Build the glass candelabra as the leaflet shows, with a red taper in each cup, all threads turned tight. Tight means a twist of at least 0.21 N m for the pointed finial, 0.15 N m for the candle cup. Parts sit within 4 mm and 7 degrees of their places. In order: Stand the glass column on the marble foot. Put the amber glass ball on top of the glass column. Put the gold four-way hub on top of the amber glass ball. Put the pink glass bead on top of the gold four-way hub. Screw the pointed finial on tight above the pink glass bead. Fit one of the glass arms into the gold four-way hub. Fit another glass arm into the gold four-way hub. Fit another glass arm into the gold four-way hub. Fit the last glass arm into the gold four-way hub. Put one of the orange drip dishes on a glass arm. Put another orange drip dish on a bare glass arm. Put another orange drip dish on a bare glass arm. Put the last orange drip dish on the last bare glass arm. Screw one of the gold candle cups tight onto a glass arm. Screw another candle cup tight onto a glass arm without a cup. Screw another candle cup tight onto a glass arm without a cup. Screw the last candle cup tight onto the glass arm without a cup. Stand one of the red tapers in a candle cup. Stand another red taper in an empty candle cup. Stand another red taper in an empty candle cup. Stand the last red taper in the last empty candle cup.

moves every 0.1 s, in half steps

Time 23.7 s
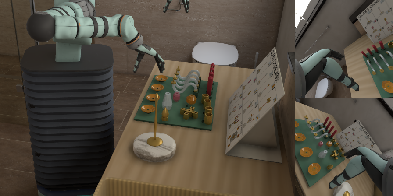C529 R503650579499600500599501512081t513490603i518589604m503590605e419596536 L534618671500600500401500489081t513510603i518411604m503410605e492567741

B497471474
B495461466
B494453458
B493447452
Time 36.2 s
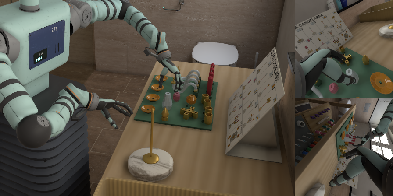C529 R481683545573558464548493587079t513493604i518584606m503586605e425646468 L525678600482593467412500547058t513496605i520425606m505425605e473622686

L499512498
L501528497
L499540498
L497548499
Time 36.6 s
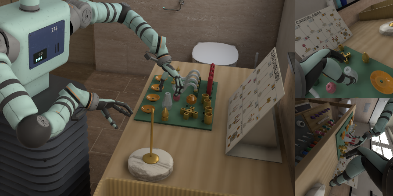C529 R481683545573558464548493587079t513493604i518584606m503586605e425646468 L526684600482593467412500547058t513496605i520425606m505425605e473627685

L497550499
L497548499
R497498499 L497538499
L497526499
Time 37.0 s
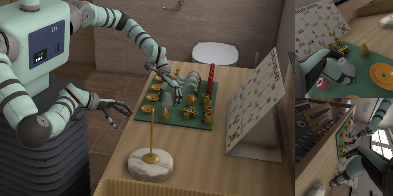C529 R481683545573558464548493587079t513493604i518584606m503586605e425646468 L526695599482593467412500548058t513496605i520425606m505425605e472635684

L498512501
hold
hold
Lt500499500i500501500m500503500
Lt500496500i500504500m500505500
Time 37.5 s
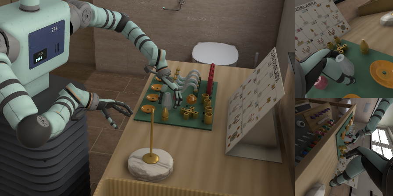C529 R481683545573558464548493587079t513493604i518584606m503586605e425646468 L526697600482593467412500547058t513496605i520426606m505425605e471636683

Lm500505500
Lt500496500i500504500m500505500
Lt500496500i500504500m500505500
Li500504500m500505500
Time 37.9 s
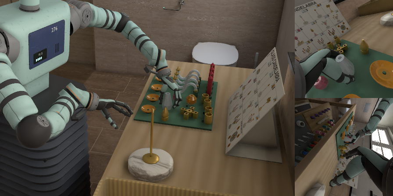C529 R481683545573558464548493587079t513493604i518584606m503586605e425646468 L526697600482593467412500547048t513491605i520430606m505432605e471636683

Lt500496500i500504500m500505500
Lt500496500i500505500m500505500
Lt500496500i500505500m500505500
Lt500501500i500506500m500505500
